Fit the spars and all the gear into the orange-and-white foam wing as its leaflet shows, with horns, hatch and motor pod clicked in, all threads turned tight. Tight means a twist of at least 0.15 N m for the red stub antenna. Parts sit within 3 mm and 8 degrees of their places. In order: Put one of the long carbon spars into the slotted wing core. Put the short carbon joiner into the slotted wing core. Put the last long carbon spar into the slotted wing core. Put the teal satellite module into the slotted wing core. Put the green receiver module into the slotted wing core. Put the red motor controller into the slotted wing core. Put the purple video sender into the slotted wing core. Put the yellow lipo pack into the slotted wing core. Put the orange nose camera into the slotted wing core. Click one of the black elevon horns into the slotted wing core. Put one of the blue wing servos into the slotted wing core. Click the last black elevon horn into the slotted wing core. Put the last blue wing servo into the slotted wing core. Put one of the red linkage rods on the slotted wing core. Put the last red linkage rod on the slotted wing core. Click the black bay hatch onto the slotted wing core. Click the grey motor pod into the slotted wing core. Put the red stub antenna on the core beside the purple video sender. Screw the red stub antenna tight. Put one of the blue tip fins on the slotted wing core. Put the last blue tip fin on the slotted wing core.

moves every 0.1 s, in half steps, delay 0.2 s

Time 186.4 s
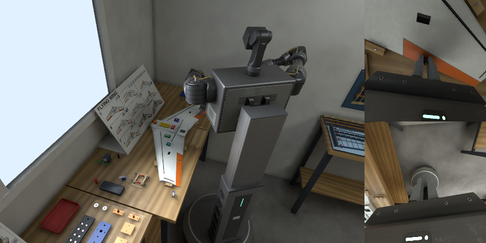C538 R636739602500600500599500487012e689642606 L548775620481598507531499595011e527674578

L500492500
L500492498
hold
hold
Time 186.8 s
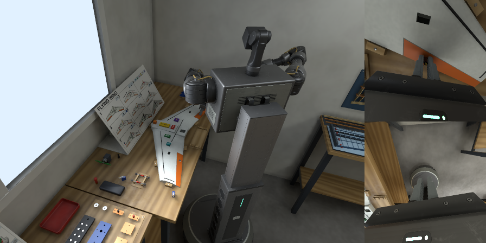C538 R636739602500600500599500487012e690642606 L548775620481598506530499595011e526673579

hold
L500504500
L500506500498500500510
L500504498498500500508
hold
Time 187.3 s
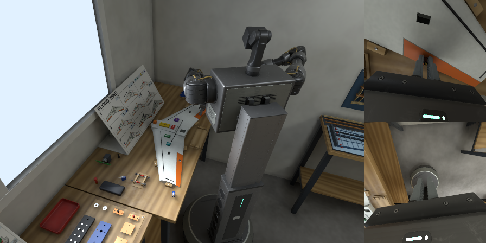C538 R636739602500600500599500487012e690641606 L548774620482598506530499595011e526673579

hold
hold
hold
hold
